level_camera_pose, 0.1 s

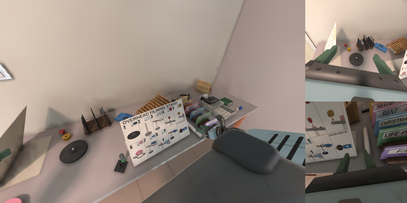R 320 545 457, -48 57 67, 82 4 57, 41. L -506 300 151, -18 37 91, 98 9 16, 110. Base. Head -30 35. Camera 652, 0 57 82, 100 0 0
R580636364452557567582504557041 L373575288482537591598509516110 B500500500 E500500

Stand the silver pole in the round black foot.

R586641366461556573588501547041
